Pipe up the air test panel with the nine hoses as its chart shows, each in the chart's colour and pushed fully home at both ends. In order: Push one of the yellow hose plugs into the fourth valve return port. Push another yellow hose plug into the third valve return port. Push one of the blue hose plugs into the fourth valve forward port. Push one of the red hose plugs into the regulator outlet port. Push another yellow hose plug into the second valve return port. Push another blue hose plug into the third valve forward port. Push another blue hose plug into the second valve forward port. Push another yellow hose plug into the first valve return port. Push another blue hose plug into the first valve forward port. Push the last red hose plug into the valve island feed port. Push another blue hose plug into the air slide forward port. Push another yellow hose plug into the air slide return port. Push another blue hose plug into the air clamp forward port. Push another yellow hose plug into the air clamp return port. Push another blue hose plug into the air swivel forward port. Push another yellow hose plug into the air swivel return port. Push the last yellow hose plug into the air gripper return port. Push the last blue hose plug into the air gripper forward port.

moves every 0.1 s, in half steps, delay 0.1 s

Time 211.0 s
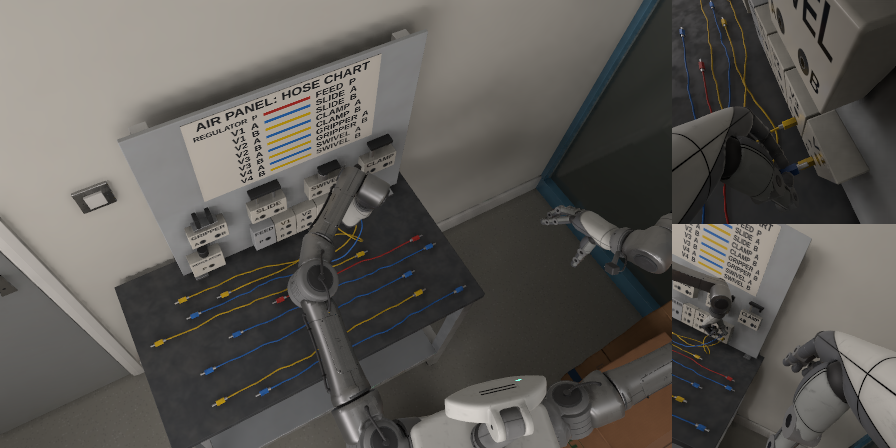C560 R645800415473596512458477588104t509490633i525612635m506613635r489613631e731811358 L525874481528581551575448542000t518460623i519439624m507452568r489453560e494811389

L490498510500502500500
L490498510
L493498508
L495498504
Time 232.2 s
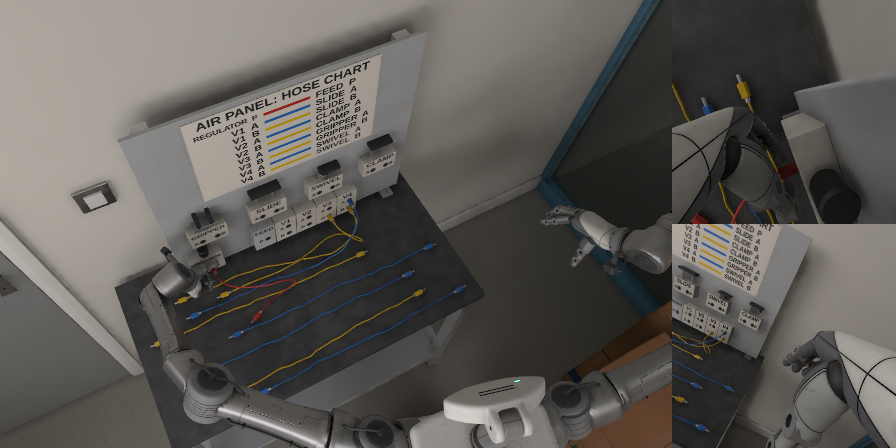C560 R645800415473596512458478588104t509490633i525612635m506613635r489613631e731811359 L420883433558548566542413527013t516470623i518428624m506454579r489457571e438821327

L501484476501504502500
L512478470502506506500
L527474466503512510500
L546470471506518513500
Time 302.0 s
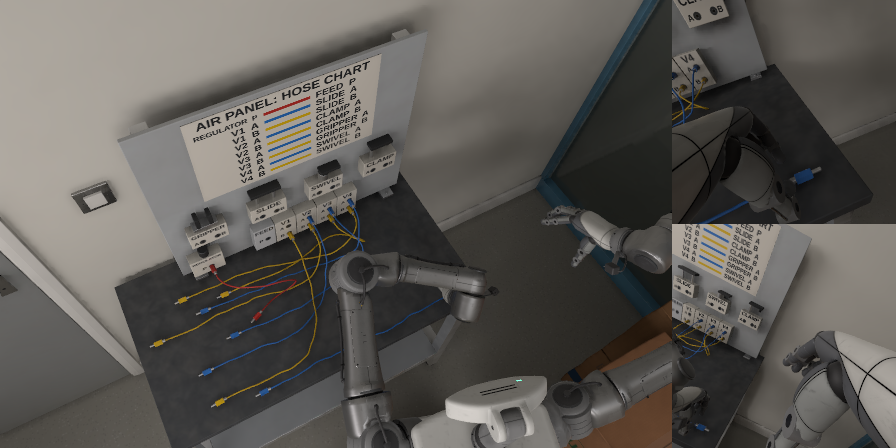C560 R645800415473596512458478588104t509490633i525612635m506613635r489613631e731811359 L600892423530594514548498412013t516470622i518429623m507453580r489457571e519810395

hold
hold
L502502499
L503506500
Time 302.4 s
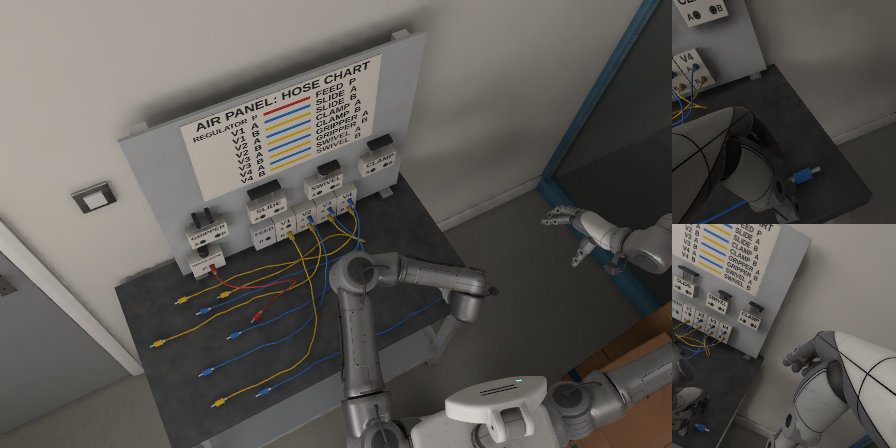C560 R645800415473596512458477588104t509490633i525612635m506613635r489613631e731811359 L601892423530594514548498412013t516470622i518429623m507453580r489457571e519810396

L507514502
L511522504
L512526506
L510524503503502500500
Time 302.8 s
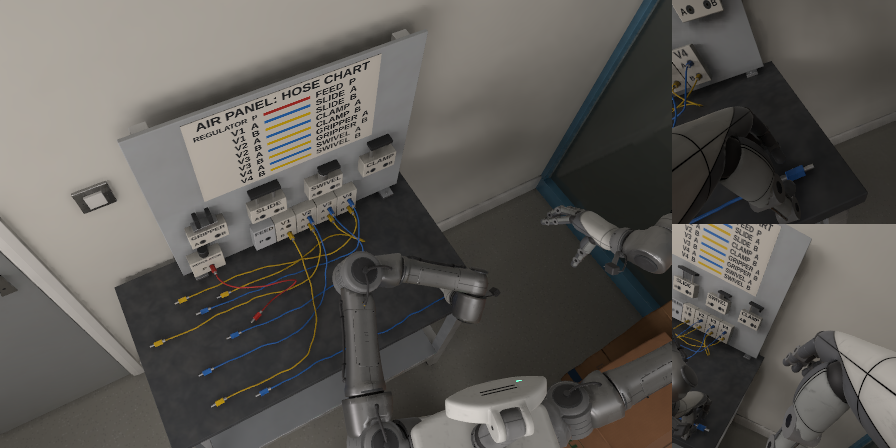C560 R645800415473596512458477588104t509490633i525612635m506613635r489613631e731811359 L603896424530594514548498412013t516470622i518429623m507453580r489457571e521813396

L504516502
L503508500500500500500
L502508499
hold
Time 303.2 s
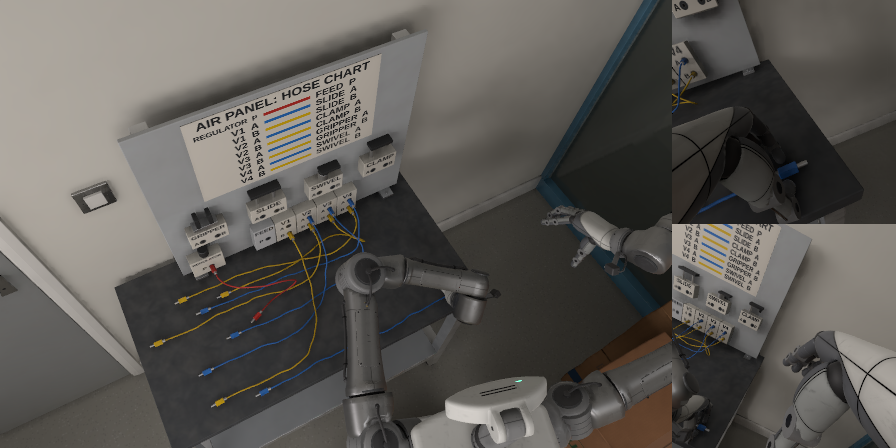C560 R645800415473596512458477588104t509490633i525612635m506613635r489613631e731811359 L604899425530594515548499412012t516470622i518429623m507453580r489457571e523815397

Li500499501
Li500500501
Lt500496500i500503500m500500499r500499499
Lt501487497i502512496m500500497r500499497
Lt502476492i504522490m500500496r500500497
Lt503470487i505526484m500500497r500500497
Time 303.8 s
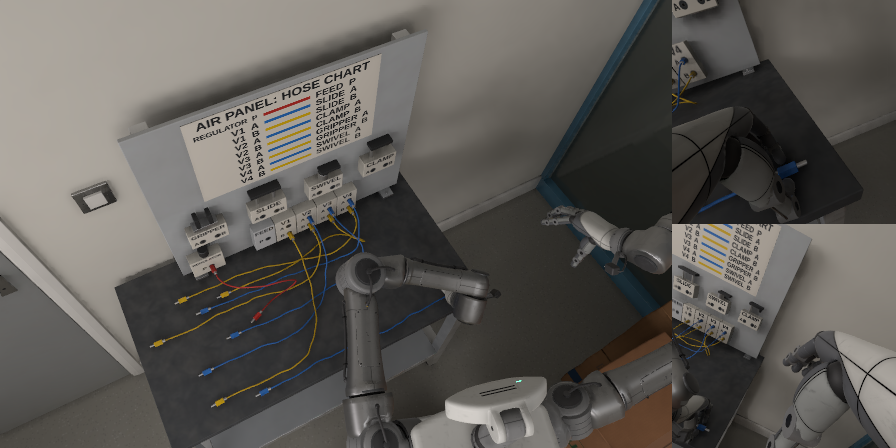C560 R645800415473596512458477588104t509490633i525612635m506613635r489613631e731811359 L604899425530594515547499412006t517466621i519433622m507453578r489456570e523816397

Lt502475489i504522487m500500497r500500497
L497500500t502477491i503520489m500500497r500500497
Lt501481493i502517492m500500497r500499497
L499498498t501484495i502514494m500500497r500499497
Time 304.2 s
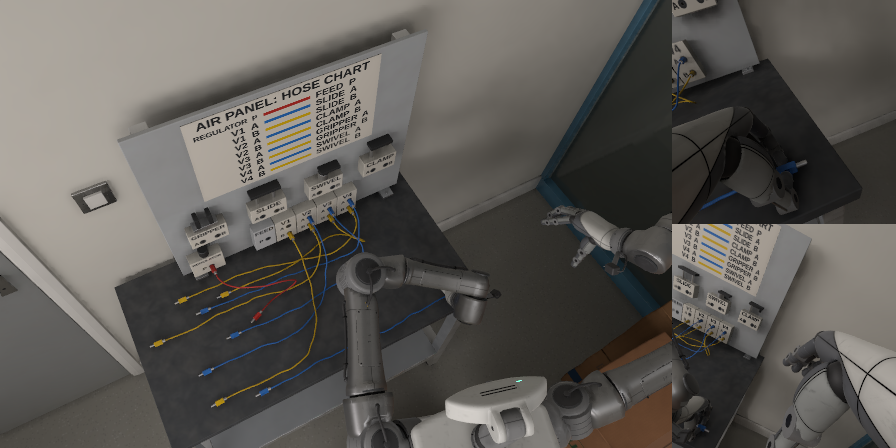C560 R645800415473596512458477588104t509490633i525612635m506613635r489613631e731811359 L604899425530594515547499412000t518461620i520438620m507453574r489456566e523816397

Lt501488496i500511496m500499498r500499498
L499500498t500492497i498507497r500499500
Lt500495499i499504499m500500501r500500501
Lt500499500i499500500m500501503r500501502
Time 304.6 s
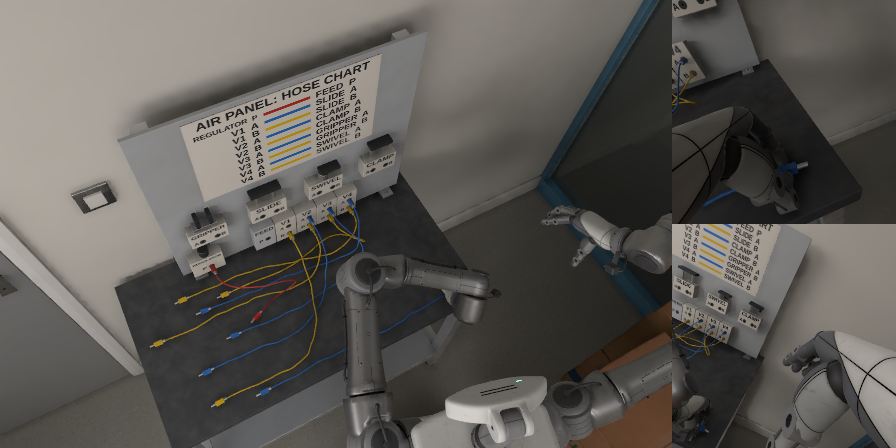C560 R645800415473596512458477588104t509490633i525612635m506613635r489613631e731811359 L604899425530594515547499412000t518461620i520437621m507452571r489455563e523816397

Lt500500501i500499500m500501504r500501503
Lr500501503
L499500498t500498500i500502500m500500502
L499496498
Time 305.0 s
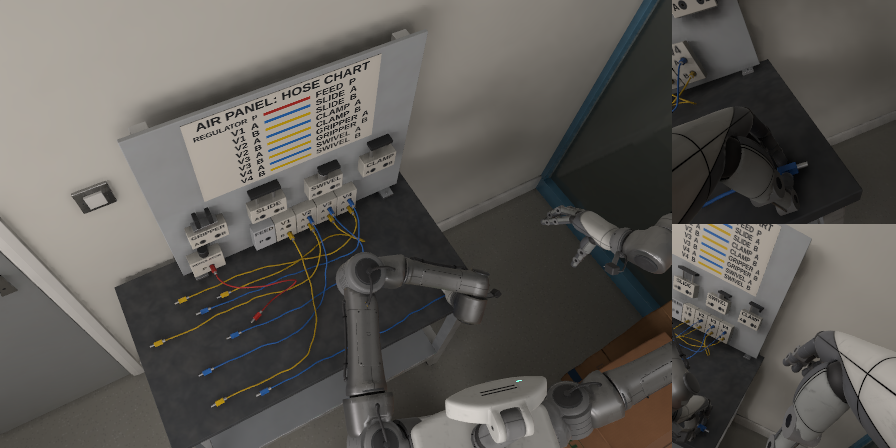C560 R645800415473596512458477588104t509490633i525612635m506613635r489613631e731811359 L604899425530594515547499412001t518462621i519436622m507453575r489456566e523816397

L495486497r500500501
L491474495500498500500i500503500
L479458493500492497500t500497500
L467444493499486496500t500496499i501504499m500499499r500499498
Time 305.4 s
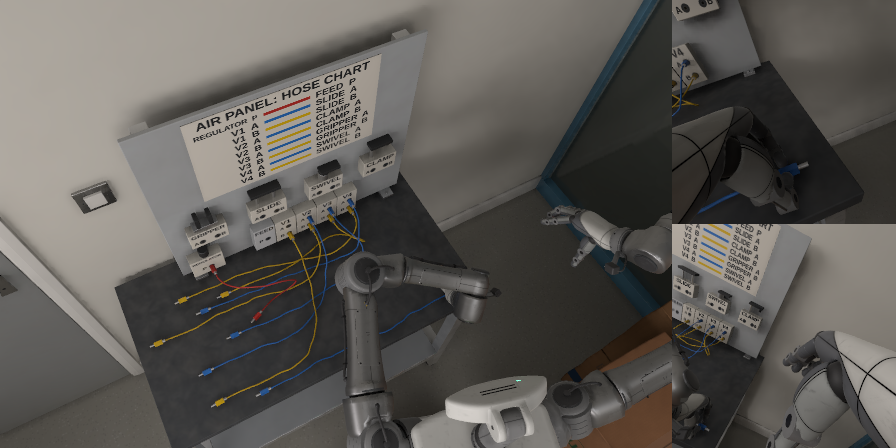C560 R645800416473596512458478588104t509490633i525612635m506613635r489613631e731811359 L603896425529594515548499412000t518461621i519437622m507453575r489456568e522814397

L451436493498480494500t500495499i501505498m500499498r500499497
L438430496498474494500t500494498i501506497m500500497
L425434499498470494500t500493498i501507497m500500497r500500498
L417440502497466492500t500492497i501508497
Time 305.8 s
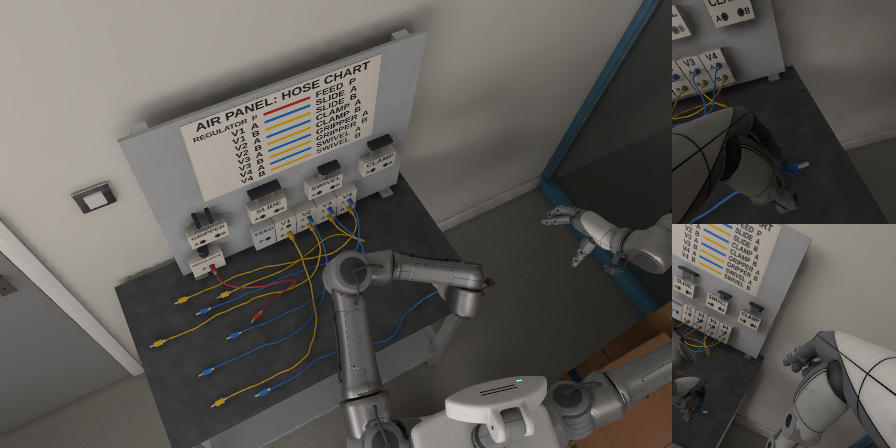C560 R645800415473596512458477588104t509490633i525612635m506613635r489613631e731811359 L594883424531593518560496420000t518461622i519437623m507453573r489455565e513806393

L410448506495464491500t501491497
L407452508495464491500t501490497i502510496
L402460509497466492500t501489496
L401468510497466492500t501488495i502512494r500499499
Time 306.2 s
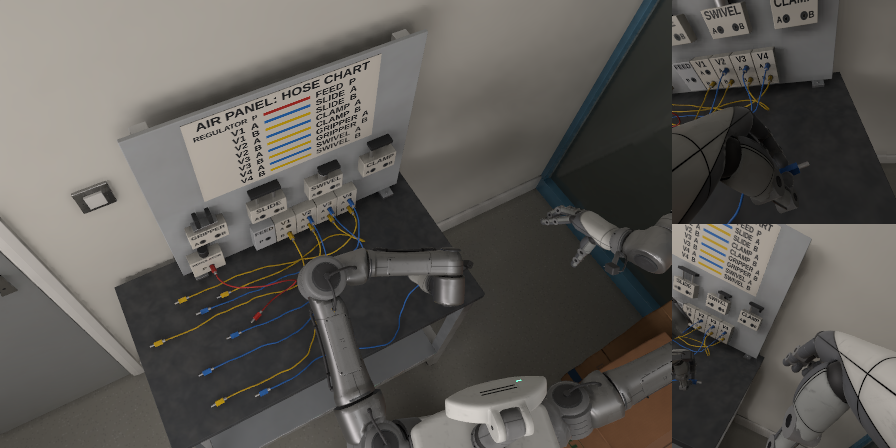C560 R645800415473596512458477588104t509490633i525612635m506613635r489613631e731811359 L575871426532592524578489439000t518460622i519438623m507453571r489455564e497800387

L399474511497464492500t501487495i502513494
L400478513497464492500t501486494i502514493m500499499e439494462
L399482514497464492500t502486494r500500499
L397486515497464492500t502485493i503515492m500500499
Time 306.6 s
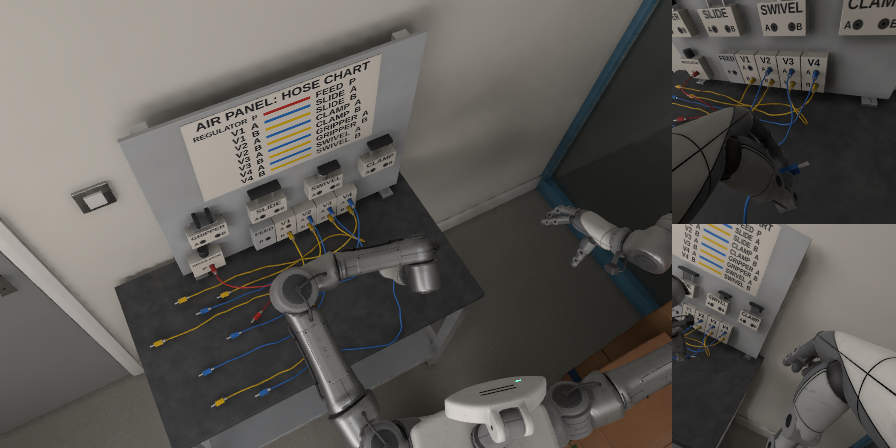C560 R645800415473596512458477588104t509490633i525612635m506613635r489613631e731811359 L553865429531590530590482461000t518460622i519438624m507452571r489454563e482798378

L397492515497464492500t501487495i502512494m500500498r500499498
L398494517498466491500t501489496i502510495
L398498517498466491500t501492497i502508496m500499498
L398502517497464492500t501492496r500500499
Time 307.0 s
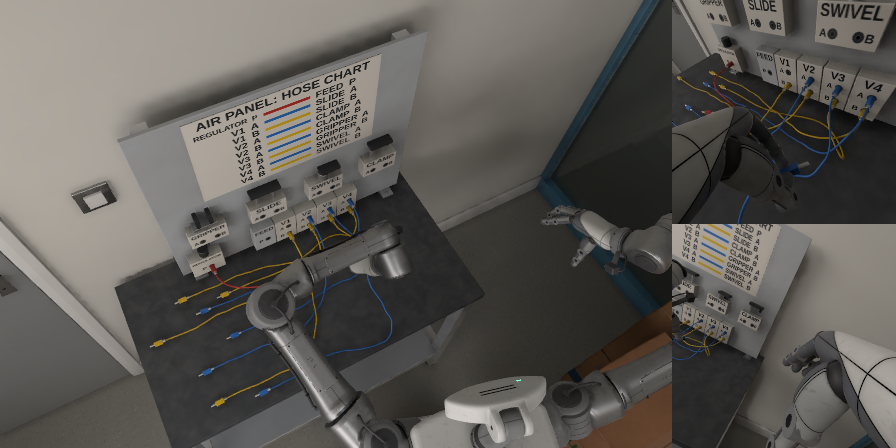C560 R645800415473596512458477588104t509490633i525612635m506613635r489613631e731811359 L531863433528589536596475487000t518460623i519438624m507452569r489454561e469800369

L400506519497464492500t501492496i501508496
L401510520498466494500t501492497
L402514525499466493500t501490496i501509495e478516482
L404520528498464491500t501488496i502511495e484518490
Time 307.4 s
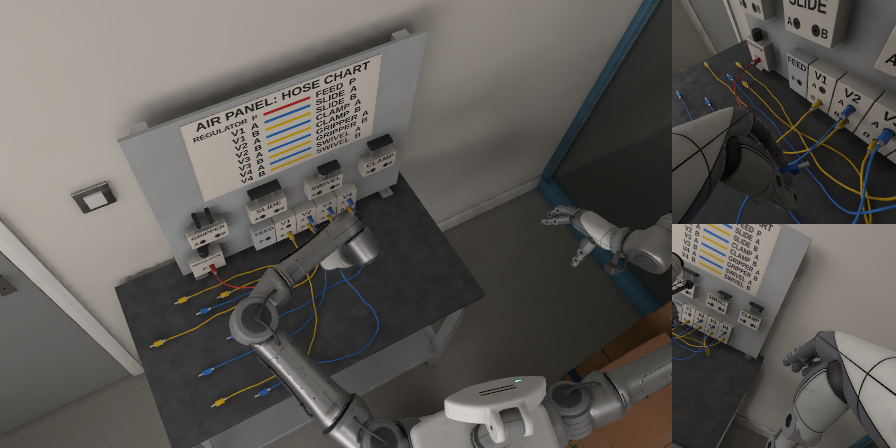C560 R645800415473596512458477588104t509490633i525612635m506613635r489613631e731811359 L509865438523589540594469513000t518461622i519438623m507451568r489454560e461804362

L411524533498466491500t501486495i502512494e492520499
L420528538498470494500t502485494i503514493
L434524542499476496500t502483492i503516491
L448522541500482497500t502483492
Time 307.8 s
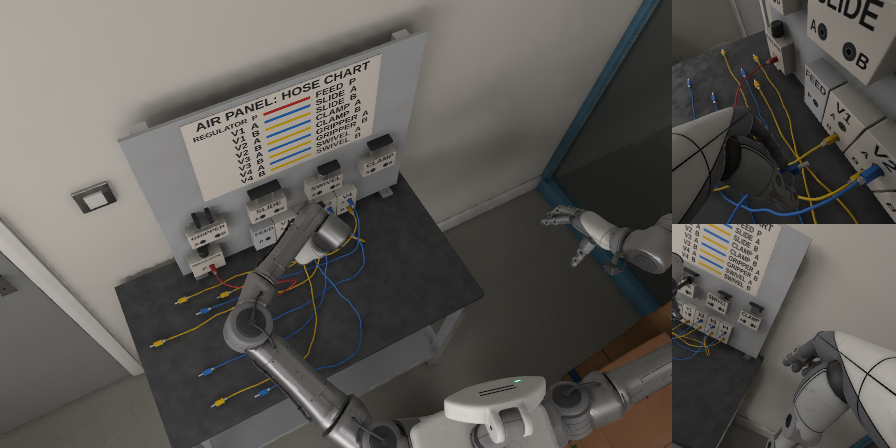C560 R645800415473596512458477588104t509490633i525612635m506613635r489613631e731811359 L489870446518588543586464537000t518460623i519438623m507451568r489454560e458808361

L466514535502488499500t502483492i501517490
L480506526t502483492
L489502519t502483492
L493498511t502482492i503516491
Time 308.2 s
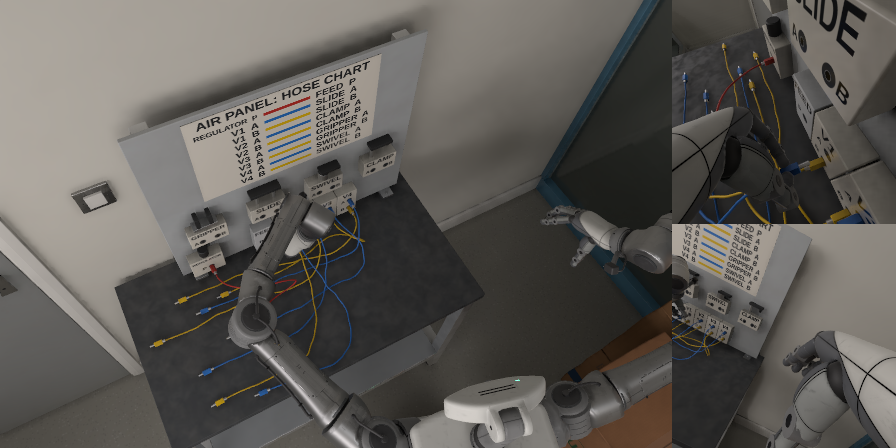C560 R645800415473596512458477588104t509490633i525612635m506613635r489613631e731811359 L481874454516588544581463545000t518460623i519439623m507451568r489454560e460811365

L498498504t502487494i502511494
L500498500t501492497i499507497
Li497507496
hold
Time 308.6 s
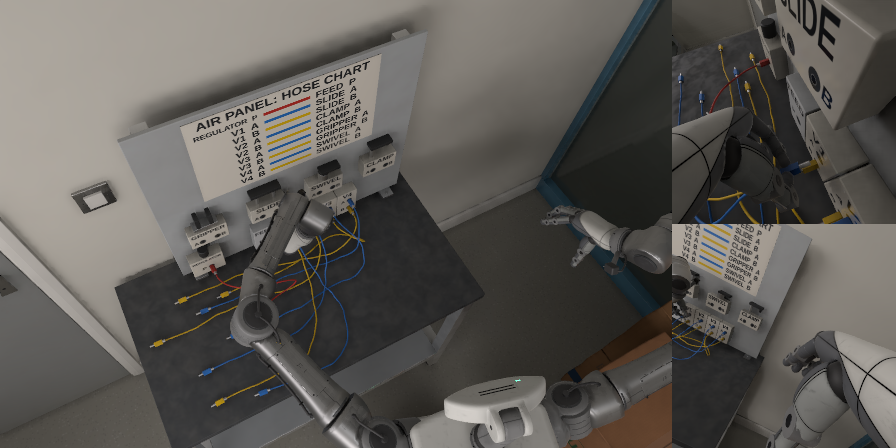C560 R645800415473596512458477588104t509490633i525612635m506613635r489613631e731811359 L480874456516588545581463545000t518460623i520438624m507451568r489454560e461812366

hold
hold
L496498501499500498500
L494496505499502498500
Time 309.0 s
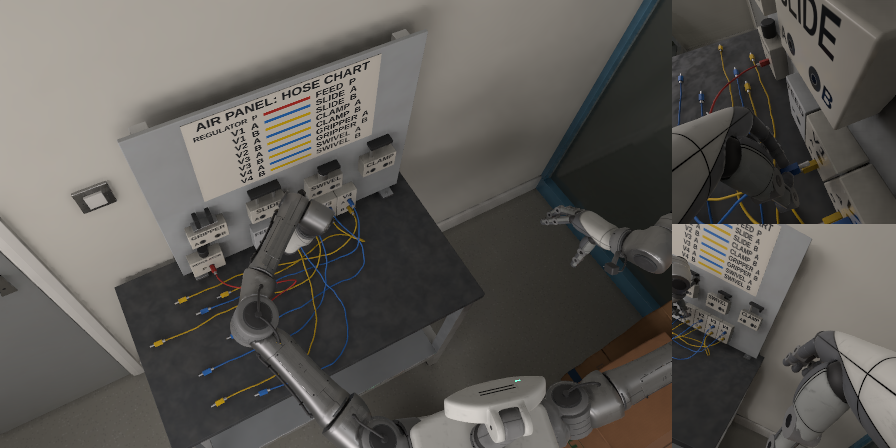C560 R645800415473596512458477588104t509490633i525612635m506613635r489613631e731811359 L480874456515588545581463545000t518460623i520438624m507451568r489454560e461812366

L493498508499504498500
L492498509
L492498509
L493498511
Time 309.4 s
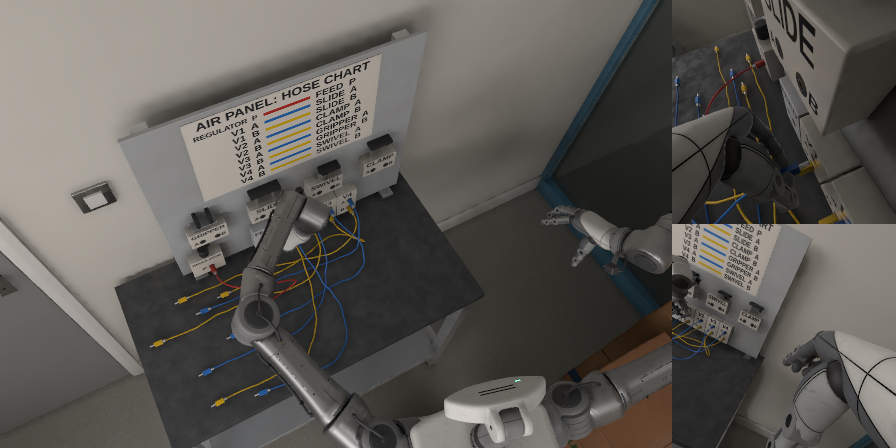C560 R645800415473596512458477588104t509490633i525612635m506613635r489613631e731811359 L478874458517588544582462544000t518460623i520438624m507451568r489454560e462812367

L493498508
L495498504
hold
Lt502490496i501509496
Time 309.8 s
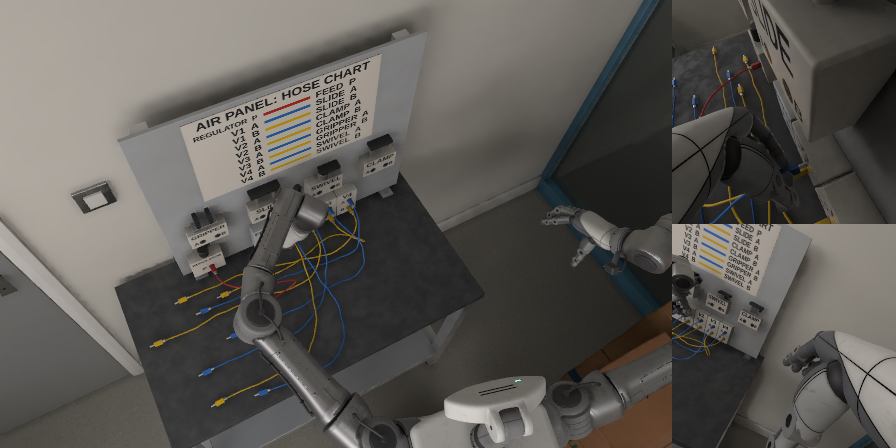C560 R645800415473596512458477588104t509490633i525612635m506613635r489613631e731811359 L477874460517588544582462544000t518460623i519438624m507451568r489454560e463813368

Lt503488495i502511495
Lt503486494i502512494
Lt503482491i503517490
L498498501t505473485i505525483m500501501r500500501
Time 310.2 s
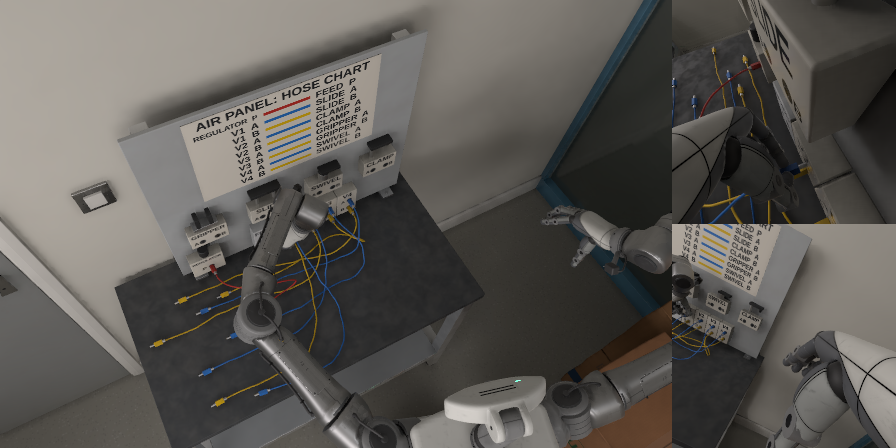C560 R645800415473596512458477588104t509490633i525612635m506613635r489613631e731811359 L477874460517588544582462544000t518460623i520438624m507451568r489454560e463813368

L500498503t505468482i506529479
L498500504t506467481i507530478
Lt506467481m500499499
L497500505t505468481r500500499
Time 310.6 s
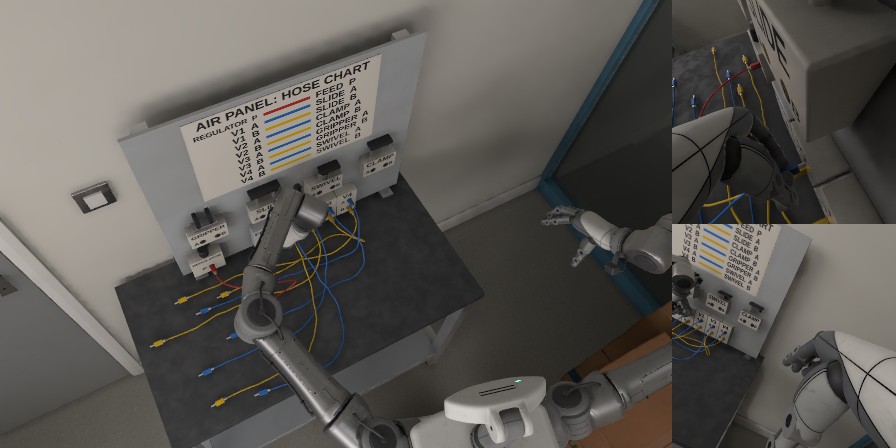C560 R645800415473596512458477588104t509490633i525612635m506613635r489613631e731811359 L477874460517588544582462544000t518460623i519438624m507452569r489454561e463813368

L495500509t505468481
L493500511t505468481
L492498512t505468481
L491500515t505468481
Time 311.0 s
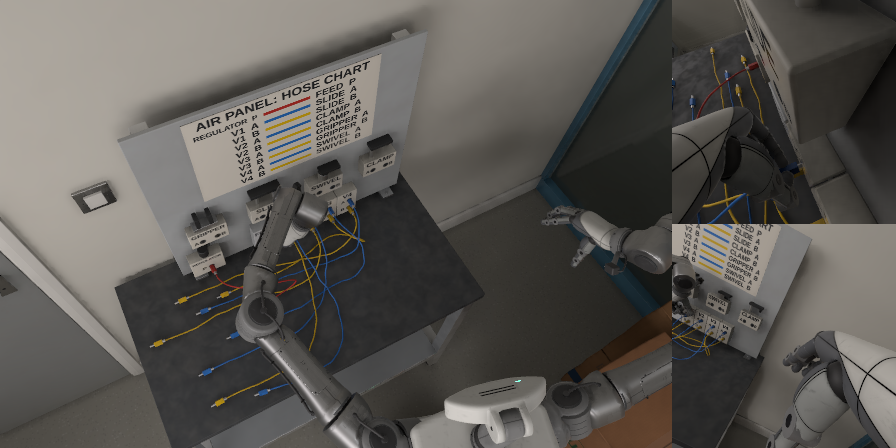C560 R645800415473596512458477588104t509490633i525612635m506613635r489613631e731811359 L477874461517588543582463544000t518459623i519438624m507451567r489454560e464813369

L490500516t505468481
Lt504468481i507530478
Lt504468481
L497498502t504468481
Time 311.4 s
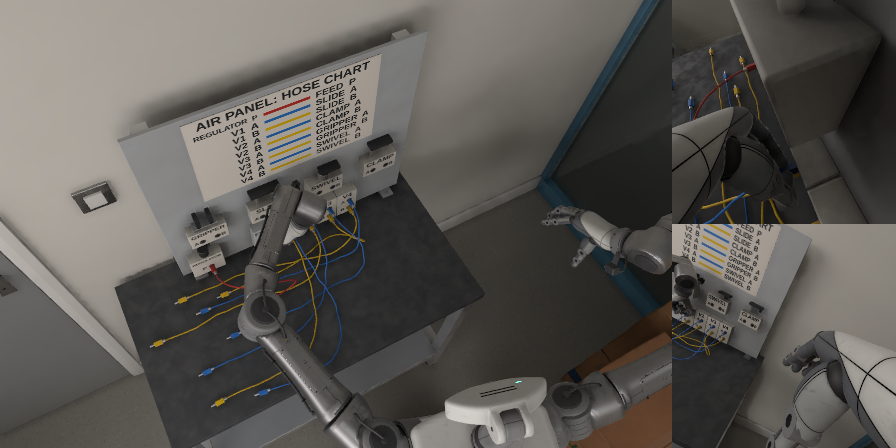C560 R645800415473596512458477588104t509490633i525612635m506613635r489613631e731811359 L476874463517588543582463544000t518459623i519438624m507451567r489454560e465814370

L499498498t504468481
Lt504468481
L499498498t504468481
Lt504468481
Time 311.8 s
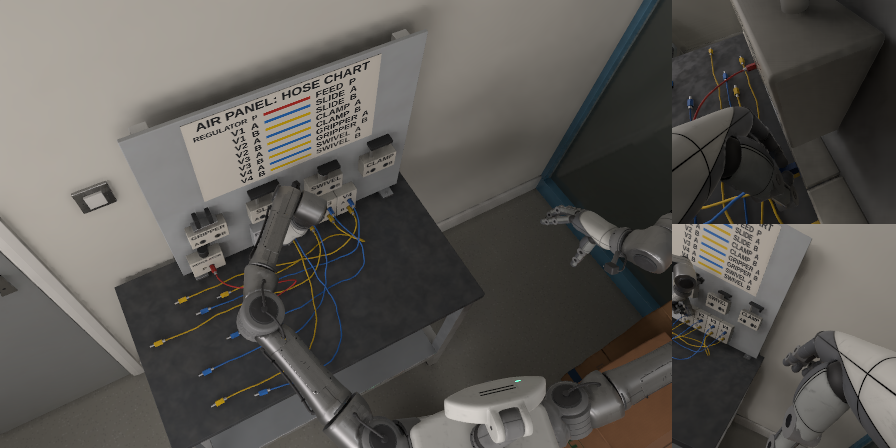C560 R645800416473596512458478588104t509490633i525612635m506613635r489613631e731811359 L476874462517588544582463544000t518459623i519438624m507451567r489454560e464813370

Lt504468481
Lt503475487i505524485
Lt501491497i502509496
Lt500501500i500499500
hold
Lt500501500
Lt500501500i500499500
